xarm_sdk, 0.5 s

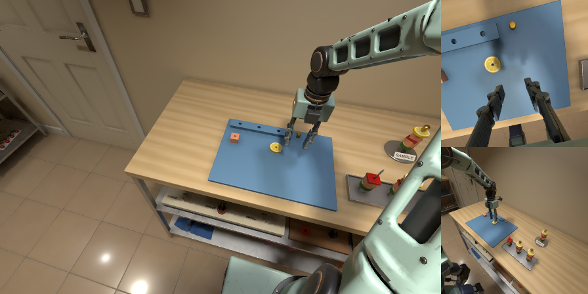R 499 42 126, 0 -1 -100, 5 -100 1, 46. Base. Camera -7 156 659, 60 18 -78, 28 -96 0
arm.set_servo_cartesian([499.1, 41.7, 125.6, 179.5, 0.2, 2.9])
arm.set_gripper_position(282)
base.move(0.0, 0.0, 0.0)

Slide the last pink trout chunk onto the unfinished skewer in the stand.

arm.set_servo_cartesian([524.0, 167.4, 96.7, 179.9, -0.3, 3.9])
base.move(-0.1, -0.1, 0.0)
